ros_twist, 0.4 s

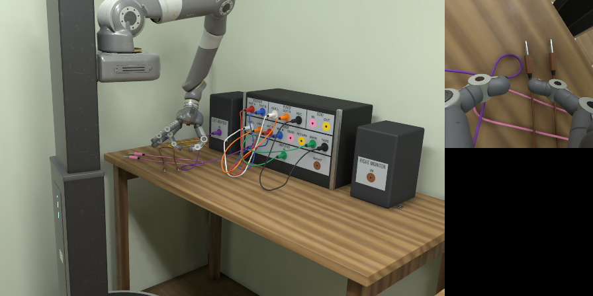R 362 175 70, -32 -40 -86, -90 42 14, 23, tips 0 -24 158, 30 125 157, 0 22 160, -30 123 159. Camera -419 -1528 599, 47 84 -27, 88 -48 3

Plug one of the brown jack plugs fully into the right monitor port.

twist: {linear: {x: -0.044, y: 0.056, z: -0.009}, angular: {x: 0.04, y: 0.01, z: -0.19}}
gripper: {position: 0.023}
thumb: {thumb_x: 0.000, thumb_y: 0.000, thumb_z: 0.000}
index: {index_x: 0.000, index_y: 0.000, index_z: 0.000}
middle: {middle_x: 0.000, middle_y: 0.000, middle_z: 0.000}
ring: {ring_x: 0.000, ring_y: 0.000, ring_z: 0.000}
